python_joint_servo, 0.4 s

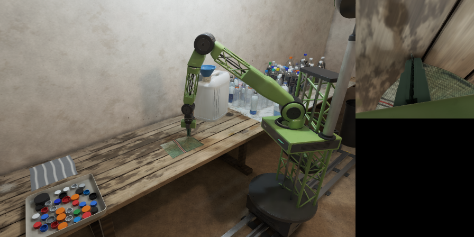R joints 22 51 121 3 9 84, 688 -257 695, 0 1 -100, -95 32 0, 2. Torso joints 604. Base. Camera 910 1210 1569, -9 -90 -43, -99 11 -4
arm.servo_j([0.390, 0.886, 2.105, 0.044, 0.151, 1.464])
arm.gripper.move(0.002)
torso.move(0.604)
base.move(0.000, 0.000, 0.000)

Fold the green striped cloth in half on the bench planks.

arm.servo_j([0.372, 0.862, 2.090, 0.000, 0.187, 1.346])
arm.gripper.move(0.000)
